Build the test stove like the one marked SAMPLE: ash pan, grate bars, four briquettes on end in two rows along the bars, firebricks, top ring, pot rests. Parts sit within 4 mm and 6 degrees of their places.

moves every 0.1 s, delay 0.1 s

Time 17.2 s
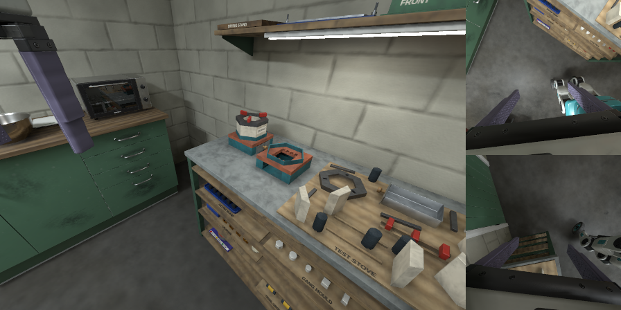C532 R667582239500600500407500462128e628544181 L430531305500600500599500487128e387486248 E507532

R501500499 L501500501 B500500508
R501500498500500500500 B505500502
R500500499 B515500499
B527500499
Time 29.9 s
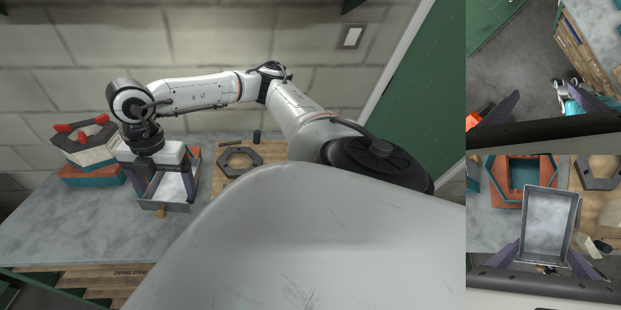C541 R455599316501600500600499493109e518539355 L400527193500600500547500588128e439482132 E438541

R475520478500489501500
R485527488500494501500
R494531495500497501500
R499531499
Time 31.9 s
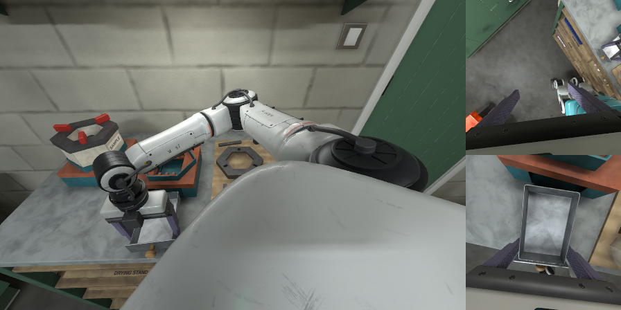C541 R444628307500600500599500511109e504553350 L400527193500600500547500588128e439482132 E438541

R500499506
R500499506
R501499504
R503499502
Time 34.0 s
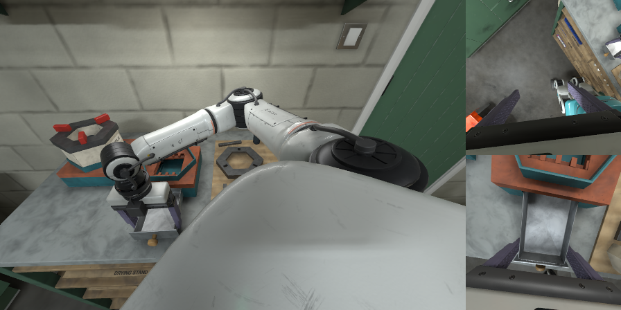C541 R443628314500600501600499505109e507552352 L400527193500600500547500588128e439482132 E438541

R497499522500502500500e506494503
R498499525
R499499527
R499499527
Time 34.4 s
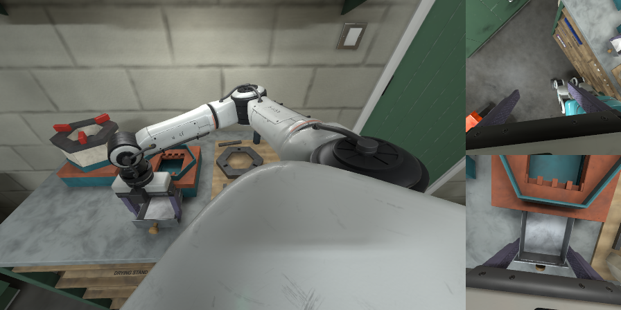C541 R442628325501600500600499502109e511550353 L400527193500600500547500588128e439482132 E438541

R499499525
R499500521
R500501515
R500501510
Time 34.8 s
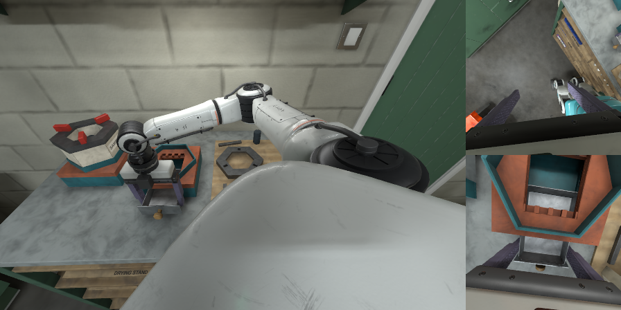C541 R441628334501600500600499502109e513550354 L400527193500600500547500588128e439482132 E438541

R500501506
R500500503501500500500
hold
hold
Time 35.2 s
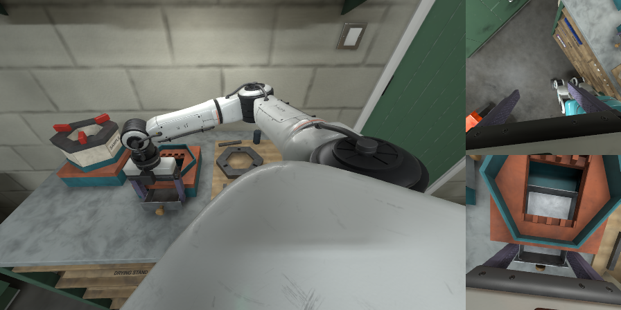C541 R441629337501600501600499502109e513550354 L400527193500600500547500588128e439482132 E438541

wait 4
R500500500500500500512
hold
hold
hold
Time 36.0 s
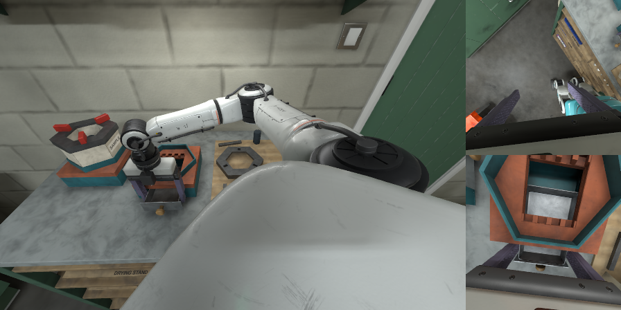C541 R441629337501600501600499502120e513550354 L400527193500600500547500588128e439482132 E438541

R500497500
R500491500
R501482499
R501473497
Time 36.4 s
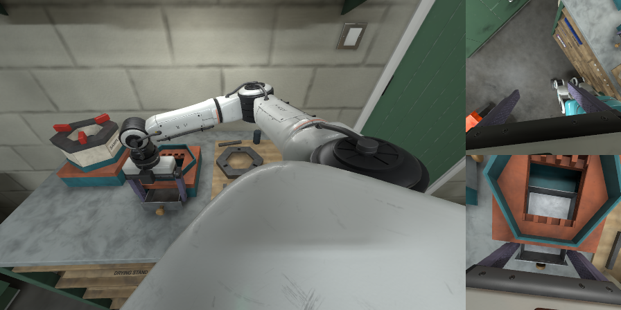C541 R441627337501600501600499502121e513549354 L400527193500600500547500588128e439482132 E438541

R500472490502500500460
R500479478504500500460
R500491471505500500460
R500504471504500500461
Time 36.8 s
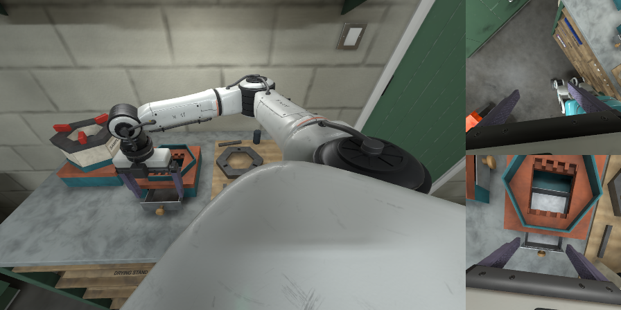C541 R441616332500600504600500502115e512546354 L400527193500600500547500588128e439482132 E438541

R501516479503500500500
R501524491
R500524502e499505499
R499518510e504503501
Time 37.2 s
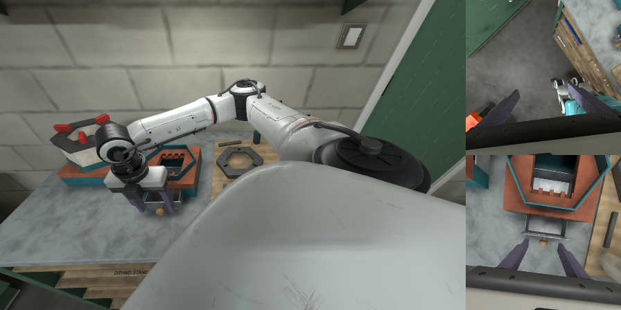C541 R442622324500600509600500502076e508548353 L400527193500600500547500588128e439482133 E438541

R499510516
R500505519
R500502521
R499500520
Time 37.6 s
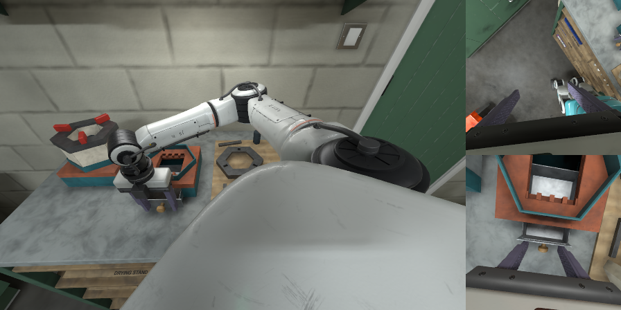C541 R441627331500600508600500502076e511549353 L400527193500600500547500588128e439482133 E438541

R500499517
R500499513
R500500509
R499500506
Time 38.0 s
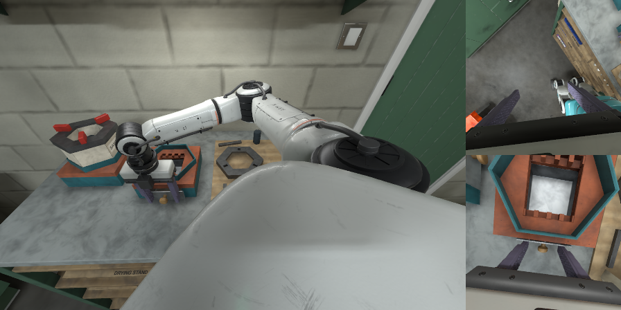C541 R441627337500600508600500502076e512549354 L400527193500600500547500588128e439482133 E438541

hold
hold
hold
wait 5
R500500502
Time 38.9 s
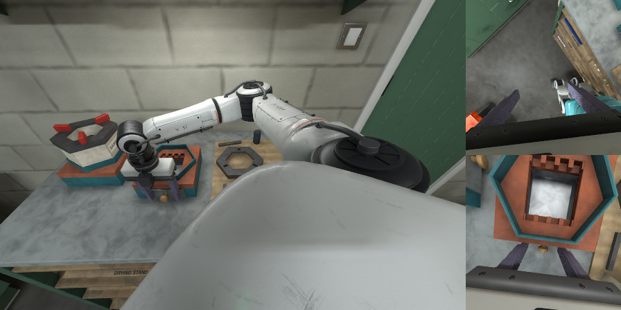C541 R441627338500600509600500502076e512549354 L400527193500600500547500588128e439482133 E438541

R500500503
R500500505
R500500506
hold
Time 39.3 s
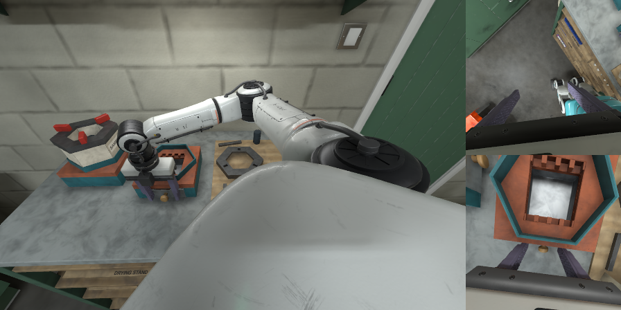C541 R441627339500600508600500502076e513549354 L400527193500600500547500588128e439482133 E438541

R501501506
hold
hold
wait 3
R500498504
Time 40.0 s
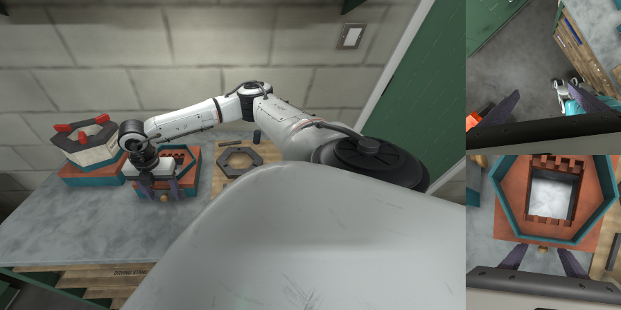C541 R441627339500600507600500502076e513549354 L400527193500600500547500588128e439482133 E438541

R500495502
R500487499
R501478497501500500460
R501470497501500500460
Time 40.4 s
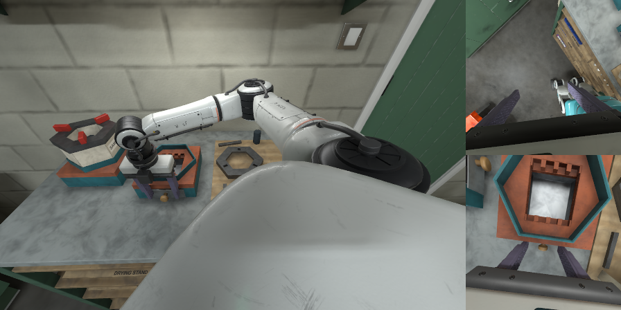C541 R441623338500600508600500502076e513548354 L400527193500600500547500588128e439482132 E438541

R503467499500500500460
R512473500
R523481501499500500473
R536489503498501500500
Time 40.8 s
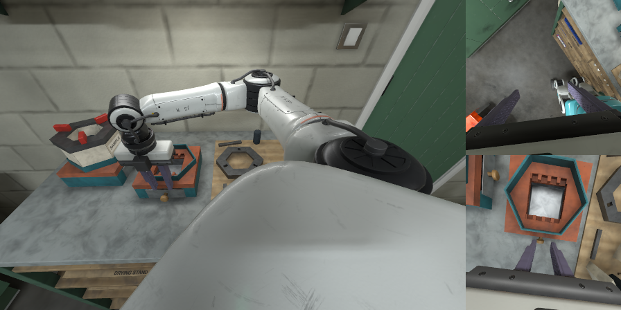C541 R445611338499600508600500502036e516543355 L400527193500600500547500588128e439482133 E438541

R547496505
R551500505498500499500
R551501505497500499500
R549506505
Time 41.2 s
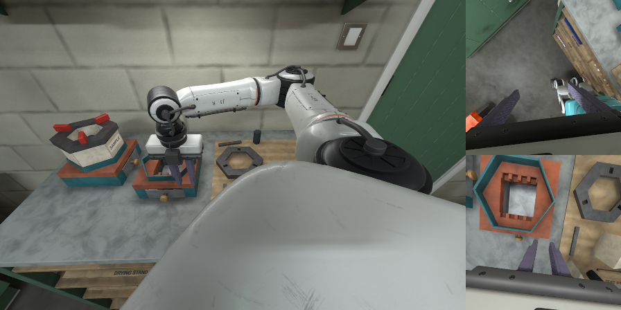C541 R465609339499600506600501502030e535542356 L400527193500600500547500588128e439482132 E438541

R547512504498500500500
R543520504498500499500
R537525504498500499500
R526522503
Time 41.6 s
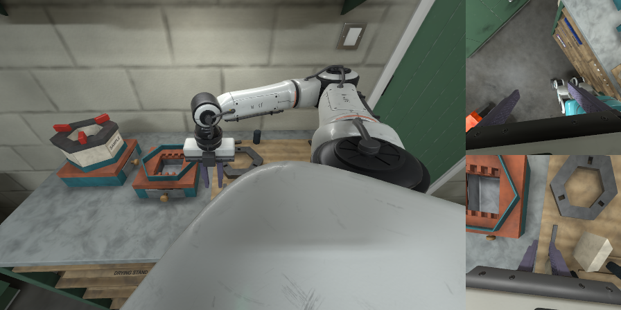C541 R485615341500600503600500501030e557540352 L400527193500600500547500588128e439482133 E438541

R516514502
R507507501
hold
R500500500
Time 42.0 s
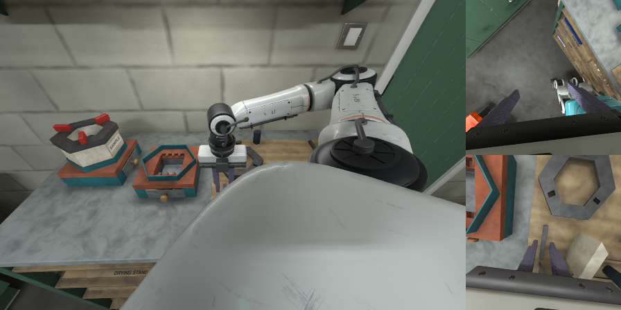C541 R491621342500600502600500501030e565539349 L400527193500600500547500588128e439482133 E438541

hold
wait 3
R500506498499501500500
R500513497498501500500
R500518497
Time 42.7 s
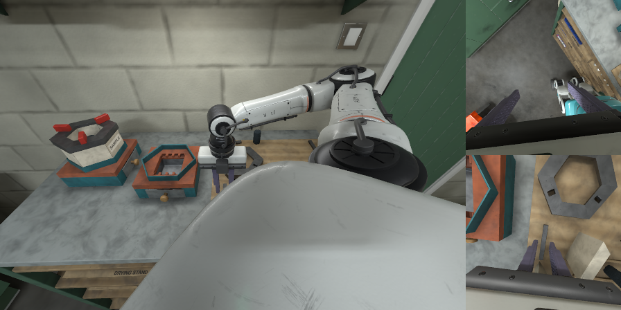C541 R491622341500600501600500501030e565539349 L400527193500600500547500588128e439482133 E438541

R500518497499500500500
R500513498
R500507500
hold
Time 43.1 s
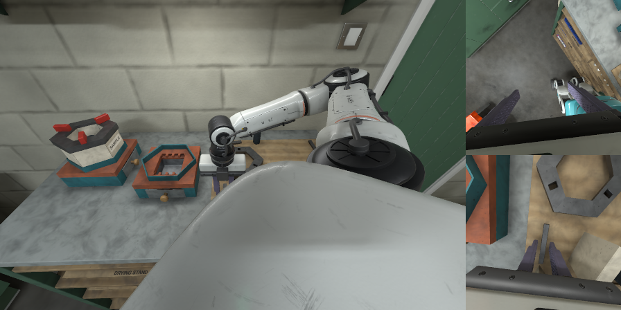C541 R491629340500600500600500500030e563540350 L400527193500600500547500588128e439482132 E438541

R500500500
R500500500500500500470
R500500500
hold
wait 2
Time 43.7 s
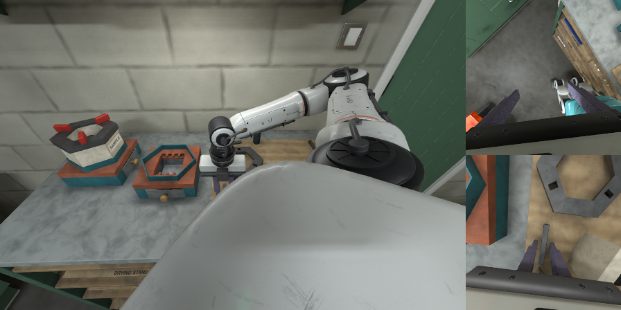C541 R491629340500600500600500500014e563541350 L400527193500600500547500588128e439482133 E438541

hold
hold
hold
R500495500
R500490500
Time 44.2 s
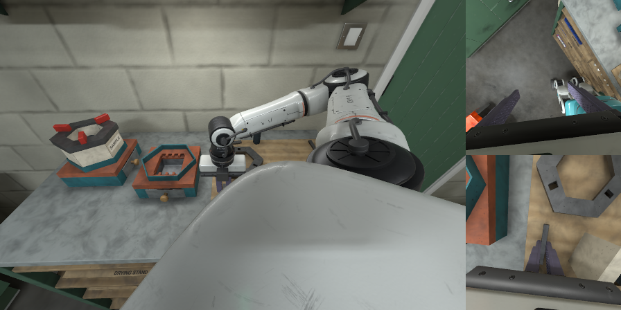C541 R491629340500600500600500500013e563541350 L400527193500600500547500588128e439482132 E438541

R500482500
R500475500
R500471500
R500471500
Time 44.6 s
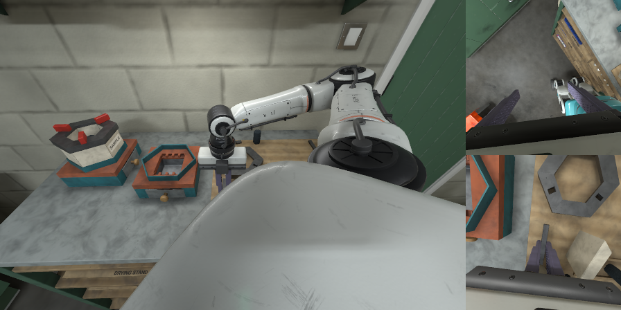C541 R491620340500600500600500500013e565539349 L400527193500600500547500588128e439482132 E438541

R500471500
R500471500
R500471500
R498472501
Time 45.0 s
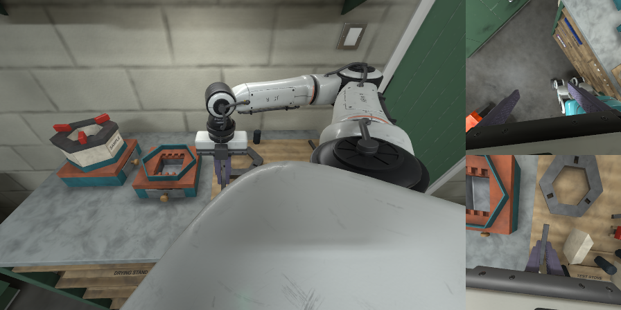C541 R491606341500600500600500500013e566538348 L400527193500600500547500588128e439482133 E438541

R490478507
R480485513
R468493520e468502514
R460499525e462500513 Le500499499
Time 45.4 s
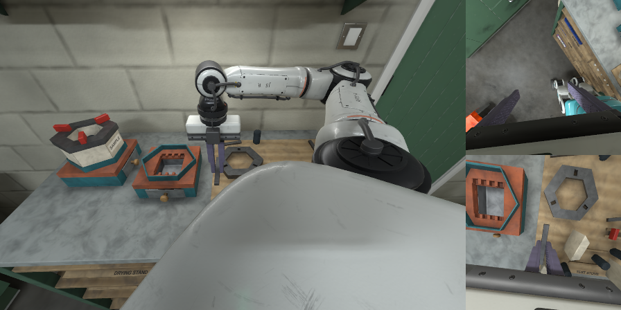C541 R483599346500600499600500500013e557539352 L400527193500600500547500588128e439482132 E438541

R457502527e459501512
R456502528501499501500e459501510
R456503528
R457503528
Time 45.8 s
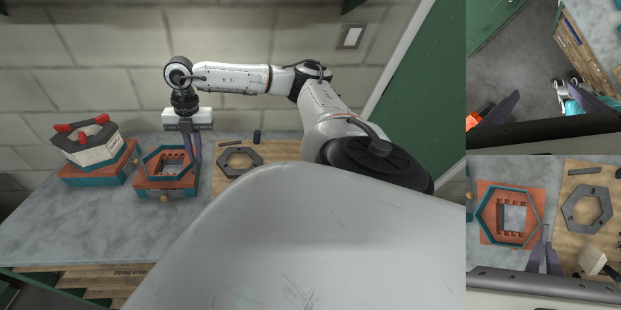C541 R466600356500600499600500501013e543539356 L400527193500600500547500588128e439482132 E438541

R462507525
R469511521
R480517514
R490521507
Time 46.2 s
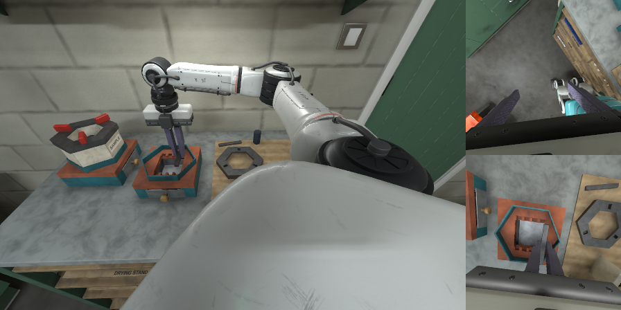C541 R451604367500600499600500501013e525541356 L400527193500600500547500588128e439482132 E438541

R497518502
R500512501
R501506501500500500500
hold
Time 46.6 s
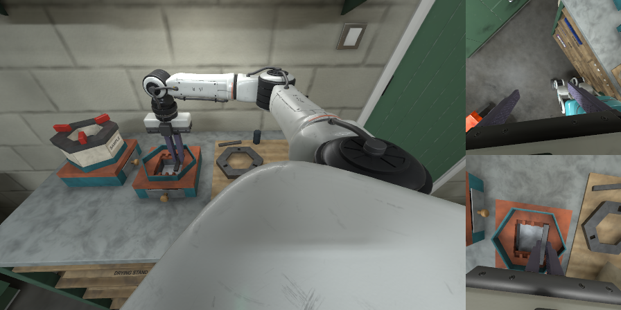C541 R450610367500600499600500502013e524543356 L400527193500600500547500588128e439482132 E438541

hold
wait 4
R499502499
R499505498
R500506498
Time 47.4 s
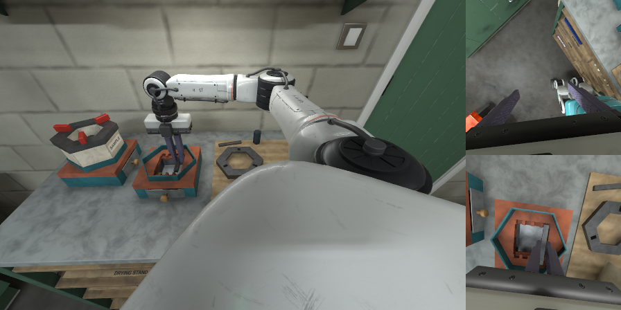C541 R450611367500600499600500502013e524543356 L400527193500600500547500588128e439482132 E438541

R500506499
R500505500
R500504500
hold
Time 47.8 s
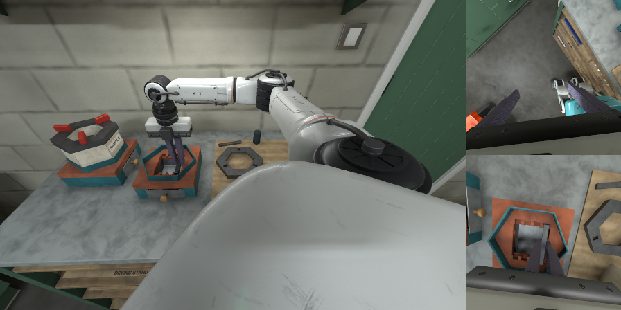C541 R450614367500600499600500501013e524544356 L400527193500600500547500588128e439482132 E438541

hold
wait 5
R500500500500499500510
R500500500500499500507
R500500500500500500500
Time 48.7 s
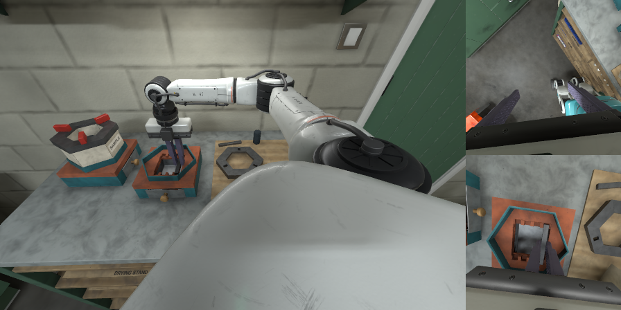C541 R450614367500600500600500502013e524544356 L400527193500600500547500588128e439482132 E438541

hold
hold
hold
R500497500
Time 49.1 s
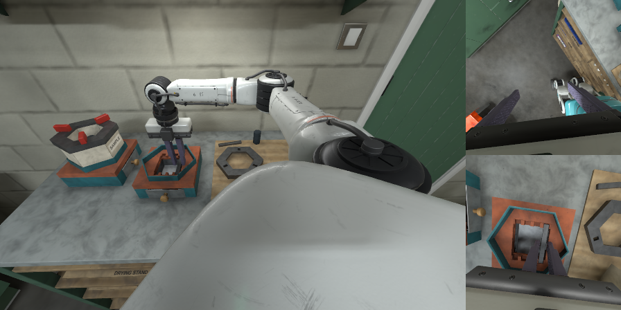C541 R450614367500600500600500502020e524544356 L400527193500600500547500588128e439482132 E438541

R500491500
R502483500500501500510
R507476500500503500500
R518478501500506500500
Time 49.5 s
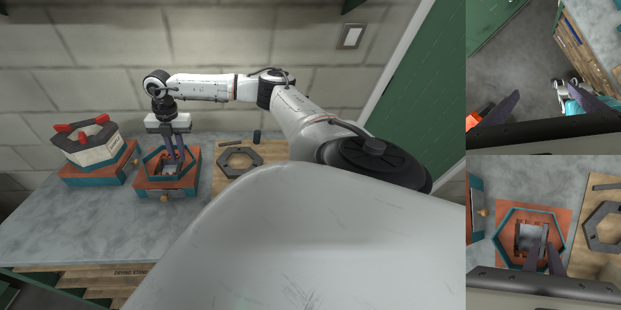C541 R451607367500600500600500500020e525542356 L400527193500600500547500588128e439482132 E438541

R533485501500511500500
R545492502500515500500
R551497502500518500500
R554502502499519499500
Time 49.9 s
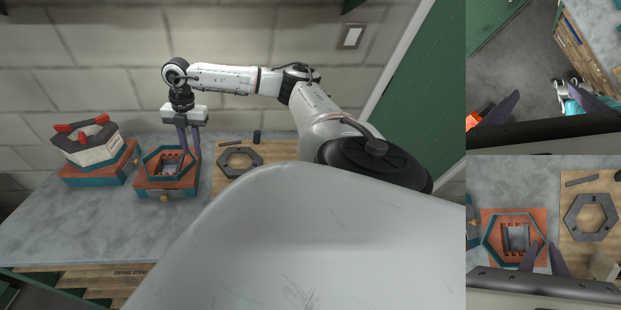C541 R466603368499600500598501482030e538541356 L400527193500600500547500588128e439482132 E438541

R554504502499519499500
R554506503500518499500
R554508502500518500500
R554509502499519500500
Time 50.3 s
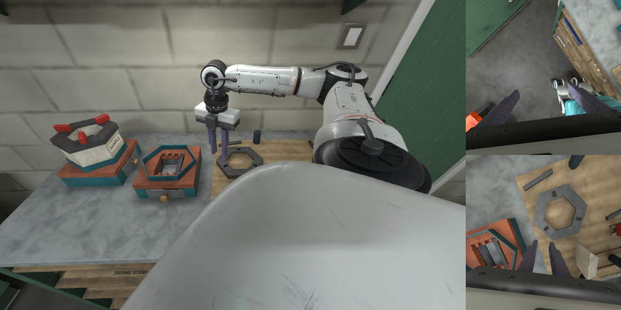C541 R490605369499600501589501455030e560539351 L400527193500600500547500588128e439482132 E438541

R554509502499519499500e543496475
R554509503500518499500e539498473
R554509503500518500500
R554509502500519500500
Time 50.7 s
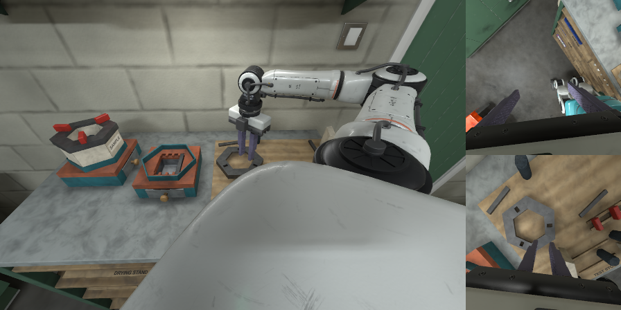C541 R514609370499600500573501431030e580537339 L400527193500600500547500588128e439482132 E438541

R554509502500519499500
R554509503499518499500e526496468
R554509503499518499500e523500469
R553509502500518500500
